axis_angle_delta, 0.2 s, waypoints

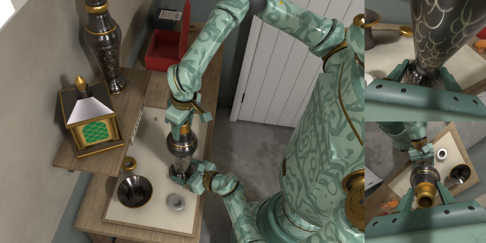R 475 -16 1077, 0 1 -100, 41 91 0, 58. L 472 -15 835, 80 -41 -43, -45 -89 0, 80. Base. Camera 397 535 1816, 9 -61 -78, -98 -17 2

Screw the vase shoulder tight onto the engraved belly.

right position: 0.1 0.0 -0.1; rotation: 0.00 0.00 -1.00 48.7; gripper: 4.9
left position: 0.1 0.0 -0.2; rotation: 0.94 0.35 -0.07 0.3; gripper: 7.0
base: 0.0 0.0 0.0
